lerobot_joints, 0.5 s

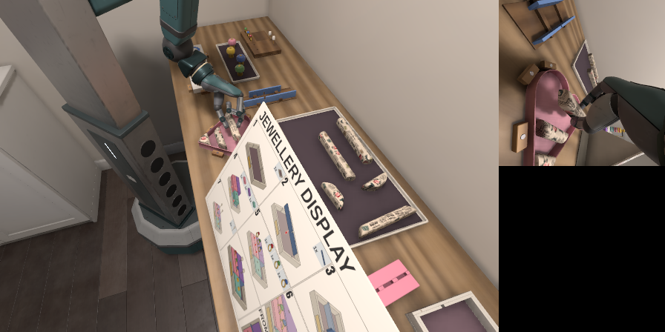R joints 92 69 132 -71 -46, 31 -393 921, -44 -33 -83, 54 -84 4, 8, tips 15 32 124, 15 65 125, 7 45 63. Torso joints 874. Base. Camera -379 -699 1396, 51 31 -80, 50 -87 -2
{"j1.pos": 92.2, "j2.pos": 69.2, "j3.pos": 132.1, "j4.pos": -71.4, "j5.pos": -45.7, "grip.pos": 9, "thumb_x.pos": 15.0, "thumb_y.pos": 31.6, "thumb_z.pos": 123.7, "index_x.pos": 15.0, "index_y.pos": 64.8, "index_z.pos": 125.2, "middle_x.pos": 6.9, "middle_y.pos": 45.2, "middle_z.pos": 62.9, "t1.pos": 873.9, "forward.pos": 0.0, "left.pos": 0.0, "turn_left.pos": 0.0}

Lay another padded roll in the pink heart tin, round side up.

{"j1.pos": 92.7, "j2.pos": 71.6, "j3.pos": 130.5, "j4.pos": -72.8, "j5.pos": -46.0, "grip.pos": 0, "thumb_x.pos": 15.5, "thumb_y.pos": 39.6, "thumb_z.pos": 121.7, "index_x.pos": 16.4, "index_y.pos": 56.4, "index_z.pos": 122.9, "middle_x.pos": 6.8, "middle_y.pos": 45.4, "middle_z.pos": 63.0, "t1.pos": 873.8, "forward.pos": 0.0, "left.pos": 0.0, "turn_left.pos": 0.0}
